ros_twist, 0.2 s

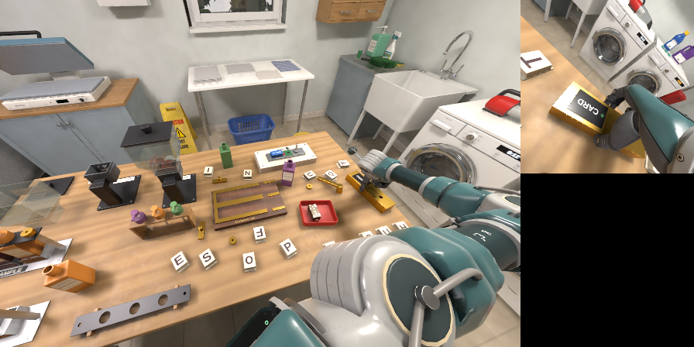R 157 -729 35, -3 -1 -100, -29 -96 1, 55, tips 15 12 125, 24 81 126, 6 81 126, -10 40 66, -21 39 60. Base. Head -41 47. Camera 110 -59 635, 51 -45 -73, -66 -75 0

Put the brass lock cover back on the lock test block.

twist: {linear: {x: 0.001, y: 0.000, z: 0.006}, angular: {x: 0.00, y: 0.00, z: 0.00}}
gripper: {position: 0.039}
thumb: {thumb_x: 0.007, thumb_y: 0.093, thumb_z: -0.019}
index: {index_x: -0.002, index_y: -0.022, index_z: -0.002}
middle: {middle_x: 0.000, middle_y: -0.048, middle_z: -0.011}
ring: {ring_x: 0.000, ring_y: 0.003, ring_z: -0.012}
little: {little_x: 0.001, little_y: -0.002, little_z: -0.008}
cmd_vel: {linear: {x: 0.000, y: 0.000}, angular: {z: 0.00}}
head: {pan: 0.00, tilt: 0.00}
